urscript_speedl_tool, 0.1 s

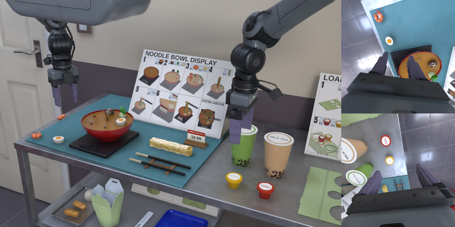R 199 478 962, 0 100 0, -46 0 -89, 94. L -373 527 1301, 0 100 1, 78 0 62, 53. Base. Camera 1556, 0 40 91, 100 -1 0

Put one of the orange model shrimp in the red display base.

speedl(in_tool([0.000, 0.000, 0.000, 0.00, 0.00, 0.00]), a=5) # right
rq_move(0) # right
speedl(in_tool([0.155, -0.116, 0.064, 0.01, 0.01, -1.24]), a=5) # left
rq_move(110) # left
set_base([0.000, 0.000, 0.00])
